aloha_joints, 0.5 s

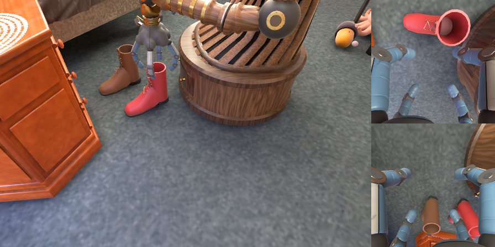R joints -5 -22 11 120 4 -99 -95, 366 -295 311, 0 1 -100, 0 100 1, 124, tips 0 -73 179, 71 0 179, 0 71 179, -71 0 179. L joints -73 -23 41 113 15 -95 111, 408 156 288, 0 1 -100, -24 -97 0, 110, tips 0 67 179, 62 0 179, 0 -63 179, -63 0 179. Torso joints 23. Camera 400 989 867, -9 -65 -75, -99 13 1
[-1.280, -0.396, 0.722, 1.964, 0.255, -1.662, 1.945, 0.56, 0.000, 0.067, 0.179, 0.062, 0.000, 0.179, 0.000, -0.063, 0.179, -0.063, 0.000, 0.179, -0.081, -0.380, 0.189, 2.102, 0.077, -1.727, -1.655, 0.64, 0.000, -0.073, 0.179, 0.071, 0.000, 0.179, 0.000, 0.071, 0.179, -0.071, 0.000, 0.179, 0.023]

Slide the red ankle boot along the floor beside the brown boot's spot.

[-1.356, -0.269, 0.689, 1.842, 0.166, -1.629, 1.947, 0.60, 0.000, 0.069, 0.179, 0.069, 0.000, 0.179, 0.000, -0.069, 0.179, -0.069, 0.000, 0.179, -0.064, -0.397, 0.243, 2.108, 0.093, -1.721, -1.717, 0.64, 0.000, -0.072, 0.179, 0.072, 0.000, 0.179, 0.000, 0.072, 0.179, -0.072, 0.000, 0.179, 0.023]
